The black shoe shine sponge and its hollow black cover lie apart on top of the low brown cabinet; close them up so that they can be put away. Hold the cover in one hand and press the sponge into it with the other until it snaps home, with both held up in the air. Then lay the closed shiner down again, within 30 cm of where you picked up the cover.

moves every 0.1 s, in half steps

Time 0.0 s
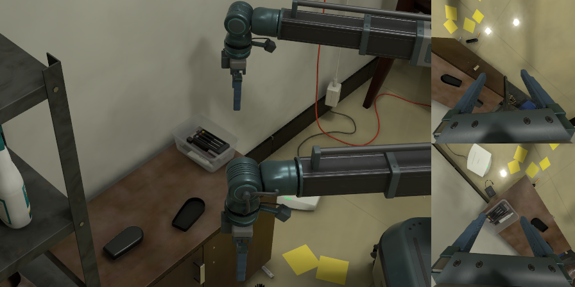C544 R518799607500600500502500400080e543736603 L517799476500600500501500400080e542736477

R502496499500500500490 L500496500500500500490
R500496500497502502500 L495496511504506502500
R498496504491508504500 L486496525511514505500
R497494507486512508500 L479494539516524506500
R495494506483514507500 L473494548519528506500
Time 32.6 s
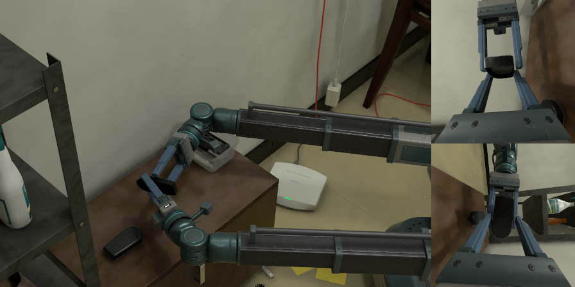C544 R470819547458508410477403502056e521814600 L463821552452511587522598500048e517814495

L500496500
R500496500500500500492
hold
hold
hold
hold
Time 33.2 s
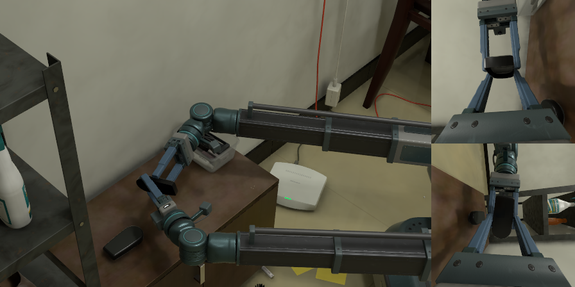C544 R469819547458508410477403502048e521814600 L462821552453511588522598499048e517814495

hold
L502494499500500500510
L502494499500500500504
hold
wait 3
R502494499
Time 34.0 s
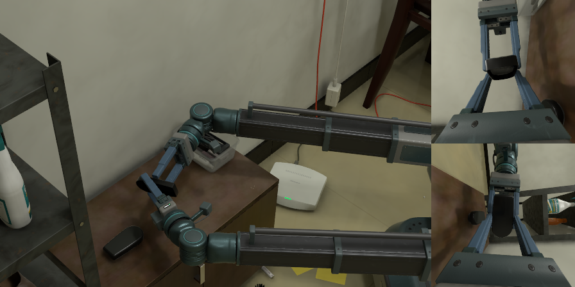C544 R470819547458508410477403501048e521814600 L462821552453511588522598500052e517814495

hold
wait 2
R500496500500500500510
hold
L501496502
hold
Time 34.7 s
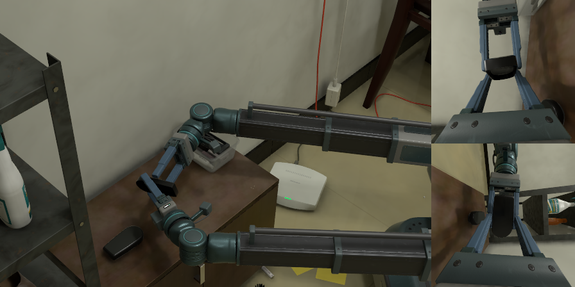C544 R470819547458508410477403502058e521814600 L462821552453511588522598500052e517814495

hold
hold
R502492499502500506500 L502490499499500506500
R502486499503500515500 L502482499499500516500
R500480497504500524500 L500474500498502526500
R500476497505500531500 L500470500497502531500
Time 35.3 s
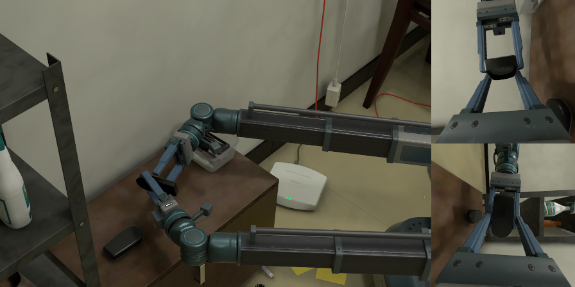C544 R470818546458506410487401500058e521814600 L462819552452507588512599498052e517814495

R500474497504500534500 L500466500497502534500
R500474497505500535500 L502466499497500534500
R500476497506500533500 L502468499496500532500
R500478497505500528500 L503472500498500528500
R500482497502500520500 L501478502499500520500
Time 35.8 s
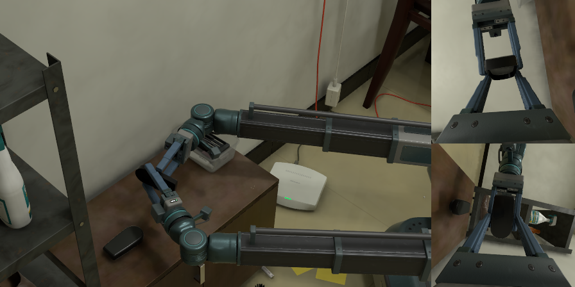C544 R469813546457498410515401495058e521814599 L462812552452496588483598495052e517814495

L501486502500500510500
L502492499
L502494499
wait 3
R501498502502500499500 L500492500501500502500
hold
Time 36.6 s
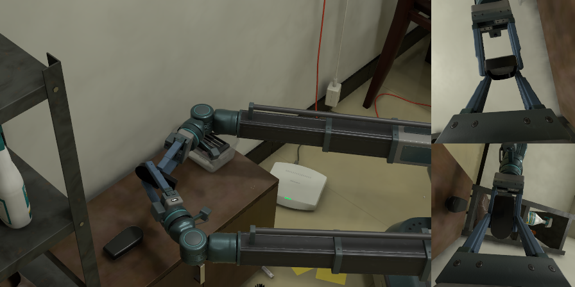C544 R469812546457496410519402495058e521814599 L462810552453494588479598496052e517814495

hold
L503496500
R500496500500500500490
hold
hold
hold
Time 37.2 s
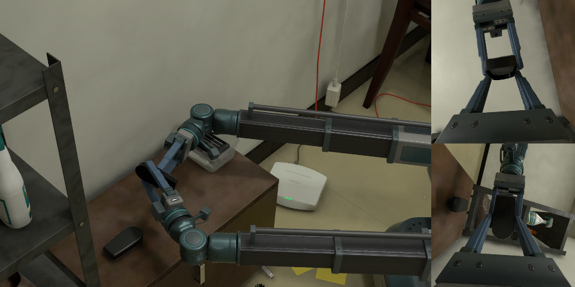C544 R469812546457497410519402495049e521814599 L462810552453494588478598496052e517814495

hold
hold
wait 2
L502496499500502500506
hold
hold
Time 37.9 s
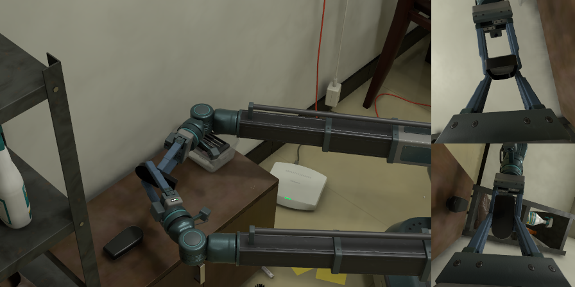C544 R469812546457497410519402495049e521814599 L462810552453494588479598496052e517814495

hold
hold
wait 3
R500494500500498500500 L494494467500498500512
R500496503501498502500 L487500443499496498500
R497502517504506502500 L483524455488492494500
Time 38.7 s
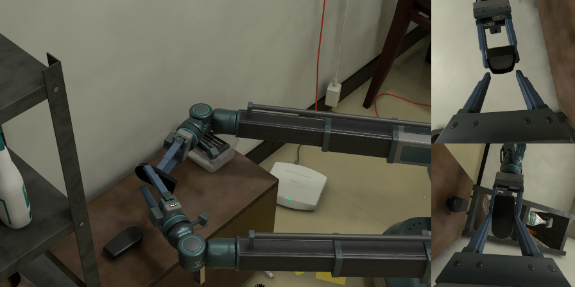C544 R469812546458497409519402495049e520814600 L461810546452494588479598495058e516814490

R496508529506514501500 L484550492478486489500
R496510539508518501500 L484564516471482486500
R496512542510520500500 L486566522468482489500
R495512545511520502500 L487562524467480491500
R496512547511522502500 L491558521468478493500
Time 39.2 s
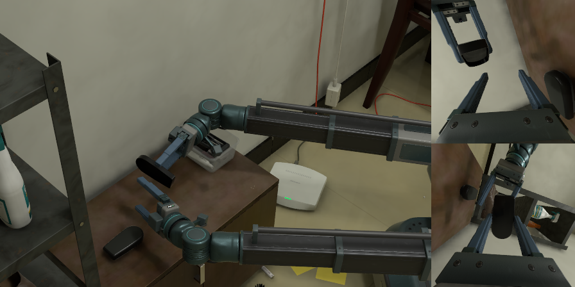C544 R468815555446502416519403486049e527814604 L457825548442517580490596472070e519814497

R498510550511522502500 L491550519469478497500
R501510550511522505500 L493542515467478501500
R502504552514522510500 L497536510468478503500
R504498554515520514500 L501530509469480505500
R507490551517518520500 L505524504469482507500
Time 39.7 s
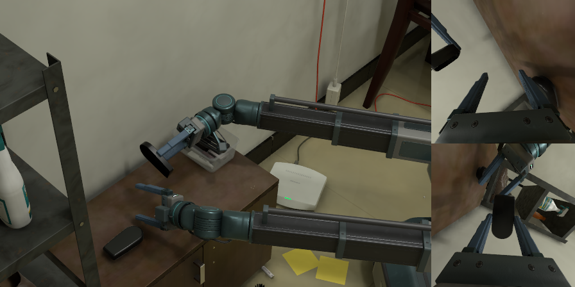C544 R467818569429507430521407470049e536814608 L455838552427538557499582443070e526814512

R508482546520516525500 L510518500470482506500
R510476539521514529500 L513512498473484507500
R510472535521512529500 L514508495476486504500
R511470529519510531500 L514506492479488505500
R512468524520510532500 L515504490481490504500
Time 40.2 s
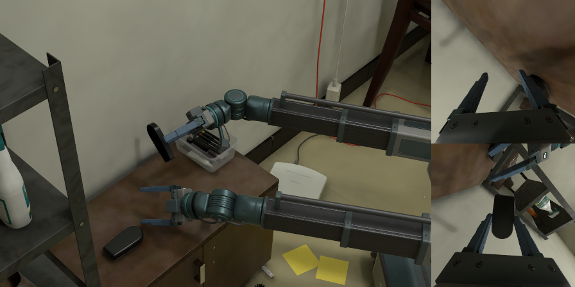C544 R470814580421499439538421451049e544814612 L458842552418545537503567426070e534814522

R512466521520510532500 L515504487482490503500
R512466521520508532500 L517504486484490502500
R511466519520508532500 L516502484486490500500
R511464519520510532500 L515502480488490501500
R513464518519510531500 L514500478488490501500
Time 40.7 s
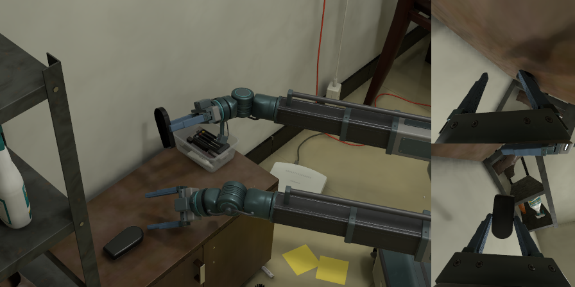C544 R472806585418487445553445435049e548814613 L462844548415547523509556418070e540814526

R513464518521510529500 L514500478488488501500
R512468516521510529500 L512500479486488500500
R513470515522512528500 L509500479486488500500
R513474515524514527500 L507500478487488499500
R513478515527514525500 L502500479487488499500
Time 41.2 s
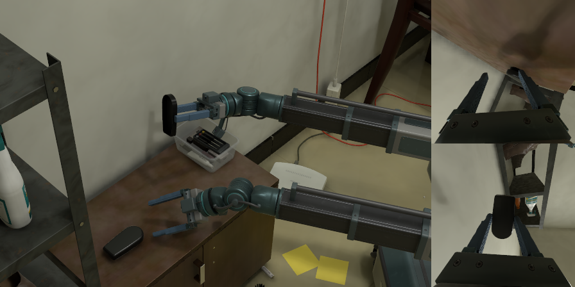C544 R475800589417477449556471423049e551814615 L465845543413549510517547413070e543814529

R512484516528514522500 L499500478487488499500
R512490516529514521500 L496498481484486499500
R513494515530514518500 L493498480484486499500
R512498514531514517500 L492498481484486499500
R511502512532514514500 L489496478486484498500
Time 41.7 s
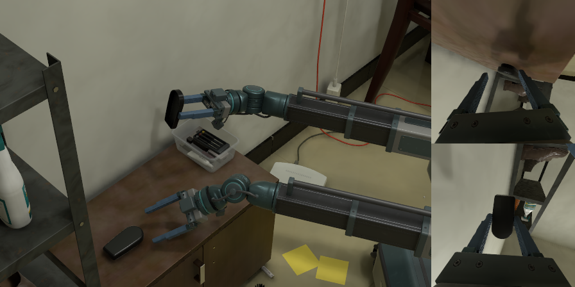C544 R478798594416474453547506412049e555814616 L463845537414550492529534411070e541814533

R511506512532514511500 L486494480484482499500
R512512511534514510500 L485492482484482499500
R511516509536512509500 L484492484484482499500
R509518509536510506500 L482490485484482499500
R510522510535510505500 L481488487484480499500
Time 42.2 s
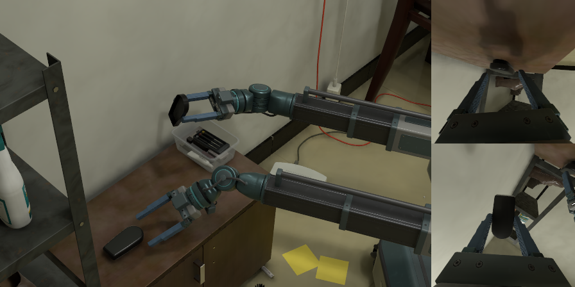C544 R481802597413481456535537414049e559814617 L459845532418549471543521412070e534814541

R510526510537510504500 L481486487484480499500
R511528512537510501500 L479484488484480499500
R511530512537510501500 L480482489484480499500
R511532512536508499500 L481482494484478499500
R510534515538508498500 L482480495484478499500
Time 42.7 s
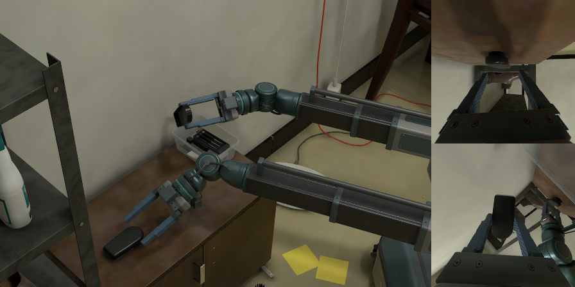C544 R483810600409494459528564429049e564814618 L454842530425544450559508420070e524814551

R512534516537508496500 L483478497486478500500
R512532514534506496500 L484480499487480499500
R509526513528506495500 L488482501490484500500
R506516508518504497500 L494486502493490500500
hold
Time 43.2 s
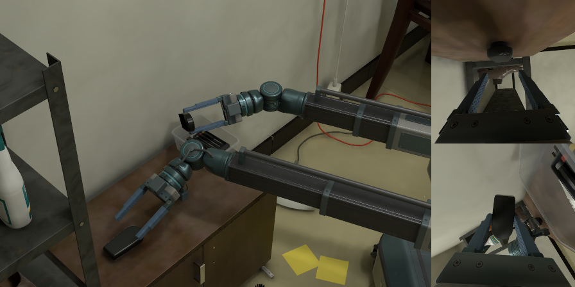C544 R485818604407507464526580447049e567814618 L450838530435538435571500429070e514814560

hold
hold
L492510496505500497500
L486524490510498490500
L485528489511498488500
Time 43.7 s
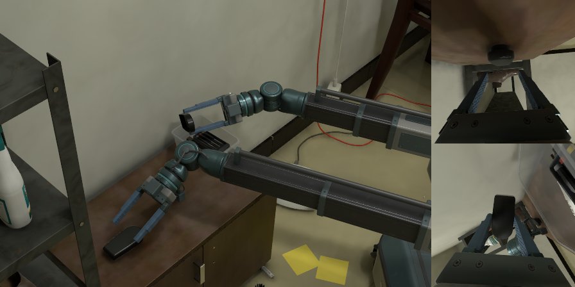C544 R485818604407507464527580447049e567814618 L448841528437544435572500430070e511814559

L490524492510500490500
L493520493509500491500
L494518492510500493500
L495516493508500494500
L497512495508502494500
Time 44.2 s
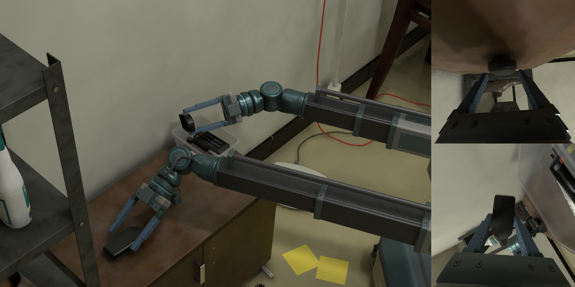C544 R485818604407507464527580447049e567814618 L446847527441553439572500430070e507814555

L496506498
L499500498502500499500
hold
L502496499500500500460
L502496499500500500460
L500496500500500500460
hold
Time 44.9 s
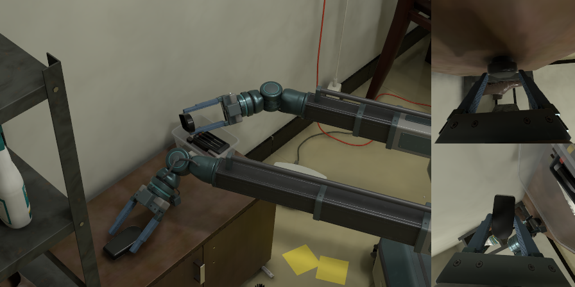C544 R485818604407507464527580447049e567814618 L446848527441554440571500430070e506814554

hold
L502494499500500500460
L502494499500500500490
L502496499500500500490
L500496500500500500490
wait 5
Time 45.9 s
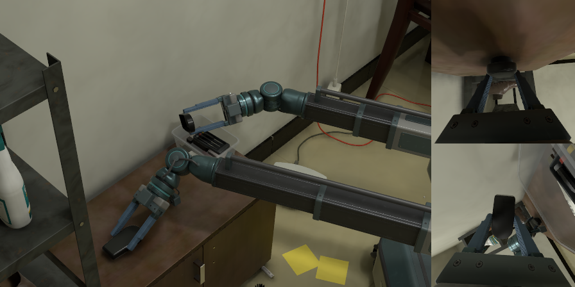C544 R485818604407507464527580447049e567814618 L446848527441554440571500430050e506814554

R499498496503498500500 L499476496495500511500
R498498490503496500500 L499458491492502520500
R493500480504490499500 L498456490500508527500
R491502470504486499500 L498466490511514529500
R489504464506484498500 L500480490520516525500
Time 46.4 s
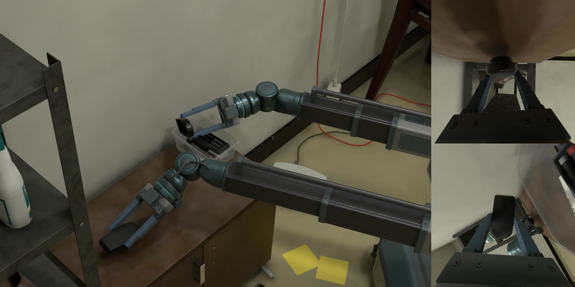C544 R484819599410509457531582452049e564814618 L445841525428543445565515426050e512814550

R488504462507484500500 L504490492525516522500
R489504464507484500500 L505494494530514518500
R492504464507484500500 L508496494531514517500
R492504464506484498500 L509498496533514516500
R492504464504484499500 L514498495534514513500
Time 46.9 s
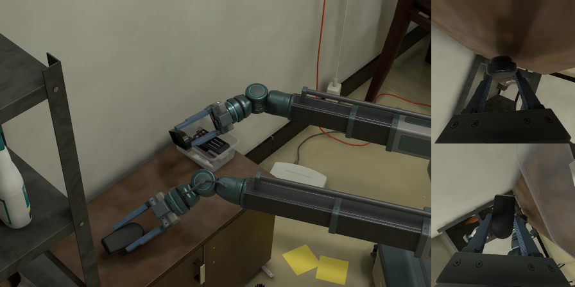C544 R481822590417512445538584461049e558814616 L447841523416543467552545427050e523814537

R489502464504482499500 L517500496534514510500
R489502464506482501500 L519502496535514507500
R489502464506484501500 L521502495535514505500
R492500464504484502500 L522502497537514504500
R489498464504482502500 L523500494536514502500
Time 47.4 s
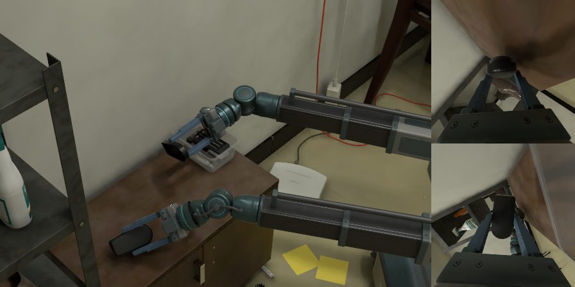C544 R478823580426514434542586471049e549814615 L452842522411545492540569440050e531814523

R486498463504482502500 L523498494534514500500
R485496462501484502500 L521496492536514499500
R485494462501484502500 L520494493536516499500
R486494463501484502500 L520492493535516497500
R486494463501484502500 L517490496535514497500
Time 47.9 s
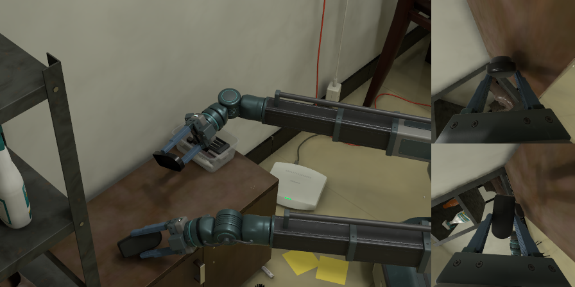C544 R474823570437514424545587479049e539814613 L457842521412544518534585459050e537814507

R489496464500482500500 L513488501537514496500
R492498464499482498500 L510490503537514494500
R494500467500482497500 L508492511536514489500
R498502470499484496500 L507494517535514487500
R500504473501484494500 L509494523531516485500
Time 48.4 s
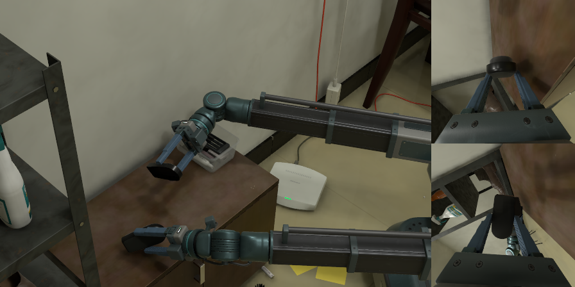C544 R472824562450516415550586486049e529814610 L459841523420542542539590483050e535814496

R503504473500484493500 L508494526530518484500
R504506478501484492500 L512494531529518482500
R505506479501484492500 L513492532528520480500
R506506481501486492500 L514490534526520482500
R507506483501486492500 L515486536526522482500
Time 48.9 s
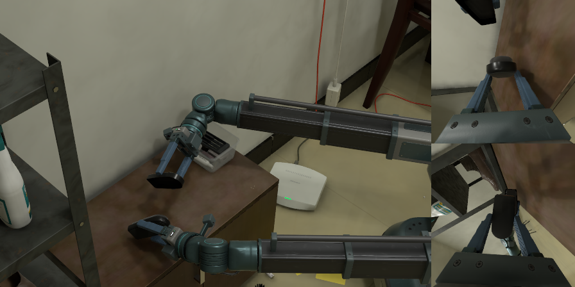C544 R473826556462519410556582494049e522814608 L462840530434541563550586496050e529814490

R507508483501488492500 L520480542526522484500
R507508483503488490500 L522474546527524486500
R507508485503490493500 L525472553522522489500
R504506492504494495500 L522474553519518492500
R504502495 L516482537
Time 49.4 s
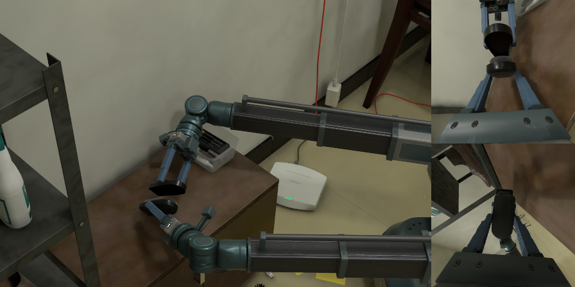C544 R475829553472524407563578501049e517814607 L468835544453533582561579503050e523814490

L506490515
L502494503
L500494500500500500500
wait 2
L502496499
hold
R498496501 L502494503502502499500
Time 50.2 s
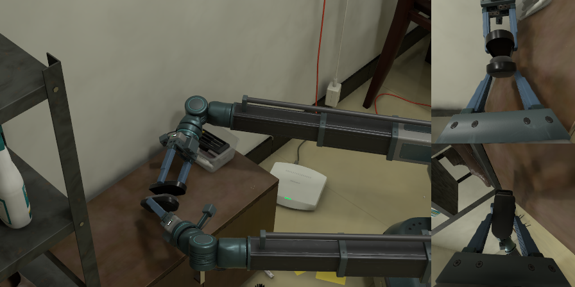C544 R475829553472524407563578502049e517814607 L468834545454532582561579503050e523814491

R494498502501502502500 L502492510
R494498502 L506492515503502498500
R497498500501502502500 L508492514503502498500
R500498500501502502500 L506492513
L505494511502502499500
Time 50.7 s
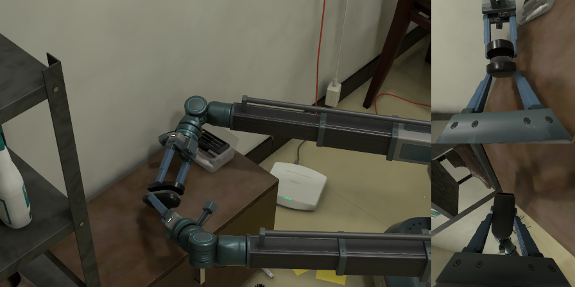C544 R474830553470525408562579502049e517814606 L469834548456531584562578504050e523814493

R500496500500502500500 L505494511
R500496500 L504494509501502502500
R502498499501500502500 L504494509
L504494509500502503500
R502498499501500502500 L505494507500502503500
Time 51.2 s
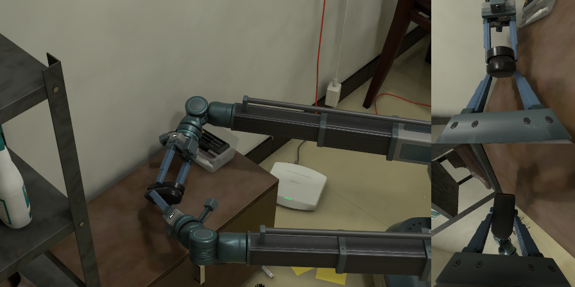C544 R474830553470526408561579502049e518814606 L470833550457531585562579503050e523814495

L502494503
R500496500
hold
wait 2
R503496500501500502490 L502496499500500503500
R503496500501500502490 L502496499498500504500
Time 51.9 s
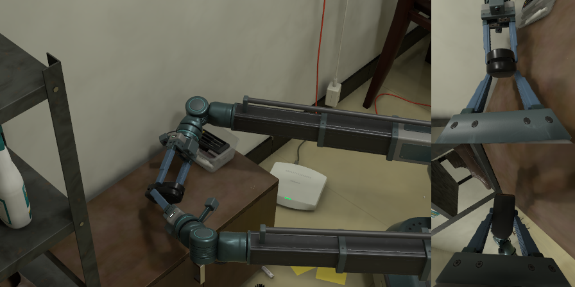C544 R474830553469526408561579502049e518814606 L471833551457530585560580502050e523814495

R500496500501500502490
L500494500
hold
R502494499500500500490 L501494502500502500500
R502496499501500502490 L504494509
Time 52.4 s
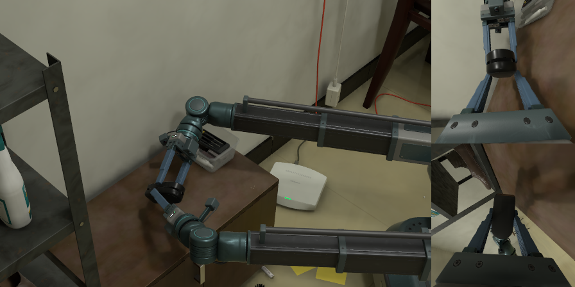C544 R474830553469526408560580502048e518814606 L471833551457530585560580502050e523814496

R502498499501502502490 L507492517501502502500
R501500502 L510492525503502500500
R502500499502502499500 L512492528503504500500
R500504493504502499500 L515490531
R499502488504502499500 L516488533503506500500
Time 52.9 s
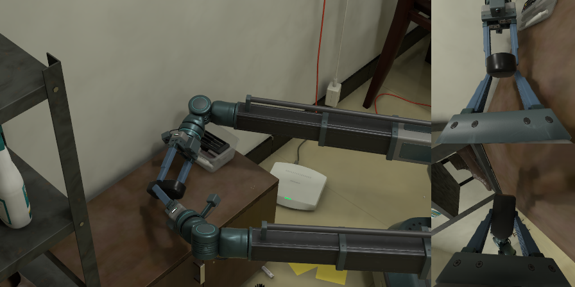C544 R474831555467526409560580501050e520814607 L472833554457529585560580503050e524814498

R497502485504502499500 L516488533
R496506481 L515490531
hold
hold
R494502475503498498500 L510490518503506500500
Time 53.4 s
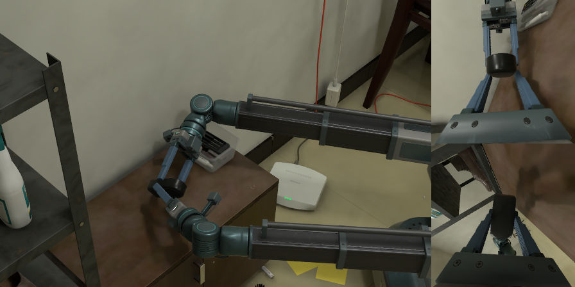C544 R475831556466526410560580501051e521814608 L472833555457530585560580502050e524814499

R494500475502496499500 L506492505503504500500
L501494494
R496496481500496500500 L499496488500502500500
R498496487499496498500 L497498485
L496498483498500501500
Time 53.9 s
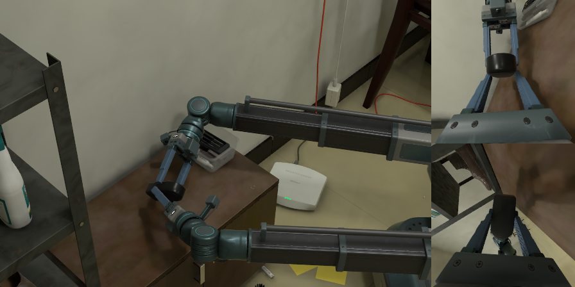C544 R474830553468526409560580502051e519814606 L471833552457530585560580503050e523814497

R502496499500496500500
L499498491
R503496505
hold
R503496505500498500520
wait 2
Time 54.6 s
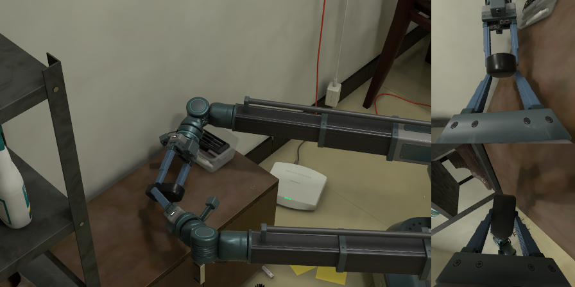C544 R474830552468526409560580502056e518814605 L471833551456530585560580503050e523814496

hold
hold
hold
hold
hold
R512490521497498500500 L499504496496496501500
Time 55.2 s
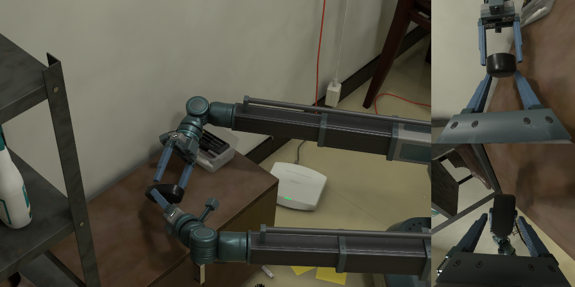C544 R474830553469526409560580502071e518814606 L471833551457530585560580502050e523814496

R521484537494496502500 L494510492491492504500
R515476528492498503500 L481518494482486510500
R504474502491502504500 L465522495474482516500
R498474487491506504500 L456520497472482520500
R496472481492506506500 L456514497473484521500
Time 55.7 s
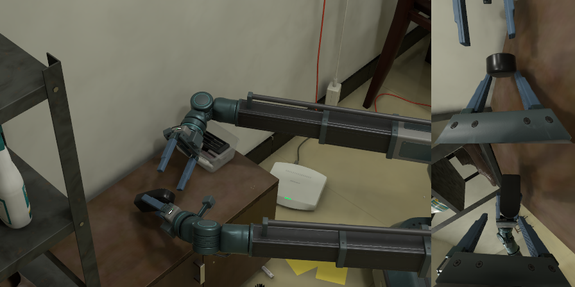C544 R476826556467518407558581496071e521814610 L463839550442539571550586493050e524814501

R497472482492506506500 L458508495472484522500
R498474487491508504500 L459504494472484522500
R503474498491508504500 L465500495472486522500
R509478513492506503500 L467498494472488522500
R520480532494504502500 L469498495471490521500
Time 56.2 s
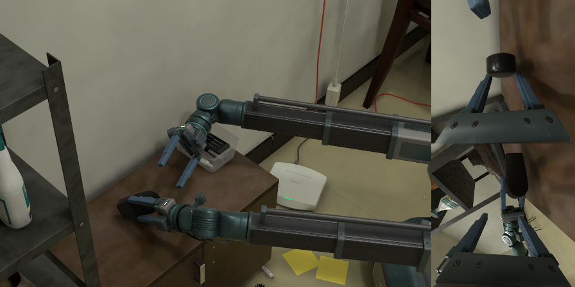C544 R477820556462510408554583486071e525814608 L453840548426542553534591475050e524814510

R527482549493504500500 L470496496468492520500
R538484568494504499500 L475496496469492519500
R550490582496504498500 L477494494470492516500
R558492589 L480494497472494515500
R560494589498502497500 L483496497474496511500
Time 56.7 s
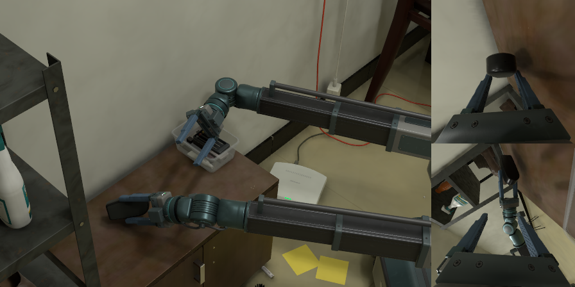C544 R488819576459507409555582481071e537814623 L446840547417542536523585453050e523814518

R562496588 L488496496477498509500
R564498587499500496500 L489496495477498509500
R567500585501500494500 L490498497476498507500
R570504583501502494500 L490498497474498508500
R570508578504504495500 L489498498471498508500
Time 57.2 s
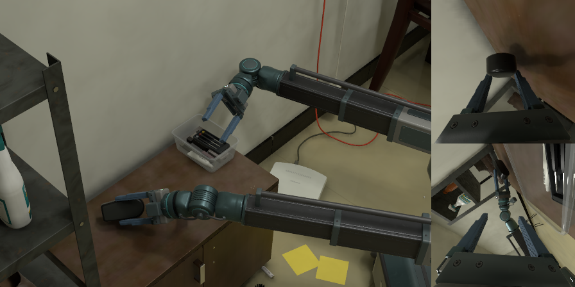C544 R505820599457509410558579480071e553814642 L443841547413543525517574435050e522814524

R567510575505504494500 L490498500466500507500
R558514565505506494500 L491500501463500506500
R547516553508508494500 L493498500463500506500
R534520537511508495500 L493498497463500504500
R522524528511508495500 L496498498463500504500
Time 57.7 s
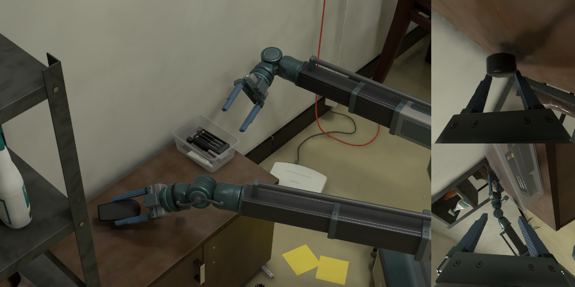C544 R518825613452517414561577482071e568814653 L441842547411544511514550414050e521814531

R511524522513510494500 L496498498462500502500
R503526515514510495500 L497496495462500502500
R499528513515510497500 L497496492461498500500
R496528512517512496500 L498496494461498500500
R498528514518512497500 L495498493463498496500
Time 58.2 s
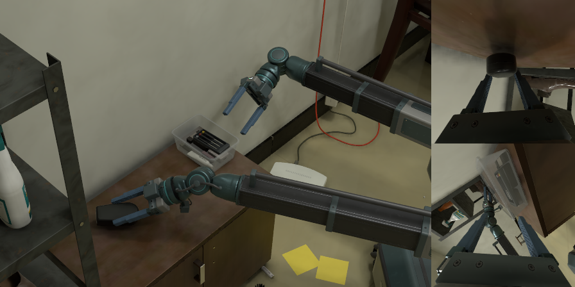C544 R518833617445530422563577485071e573814652 L440842546411545495514518403050e520814539

R496526512516510498500 L496504491465498493500
R498518511512508499500 L497510492476498490500
R499510506506504498500 L499516496486498488500
R500504503504502499500 L500518497494500487500
L501516502498502490500
